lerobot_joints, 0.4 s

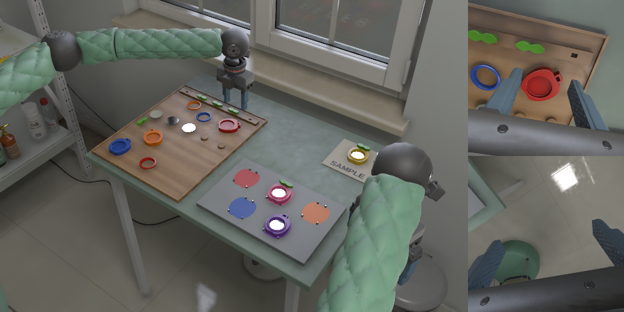R joints 109 65 -95 93 98 -102 28, 774 -525 269, 0 0 -100, 0 -100 0, 110. L joints 90 32 -89 69 89 -91 55, 979 219 84, 0 0 -100, 30 -95 0, 58. Torso joints 524. Camera 274 -820 995, 41 62 -67, 82 -57 -2
{"right_j1.pos": 109.3, "right_j2.pos": 65.5, "right_j3.pos": -95.0, "right_j4.pos": 93.0, "right_j5.pos": 98.5, "right_j6.pos": -101.7, "right_j7.pos": 28.1, "right_grip.pos": 100, "left_j1.pos": 89.9, "left_j2.pos": 31.7, "left_j3.pos": -88.7, "left_j4.pos": 69.2, "left_j5.pos": 89.2, "left_j6.pos": -90.7, "left_j7.pos": 54.8, "left_grip.pos": 53, "t1.pos": 524.0}

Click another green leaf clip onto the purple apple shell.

{"right_j1.pos": 109.3, "right_j2.pos": 65.5, "right_j3.pos": -95.0, "right_j4.pos": 93.0, "right_j5.pos": 98.5, "right_j6.pos": -101.7, "right_j7.pos": 28.0, "right_grip.pos": 100, "left_j1.pos": 88.5, "left_j2.pos": 32.4, "left_j3.pos": -88.4, "left_j4.pos": 66.0, "left_j5.pos": 88.3, "left_j6.pos": -89.9, "left_j7.pos": 52.1, "left_grip.pos": 53, "t1.pos": 524.2}
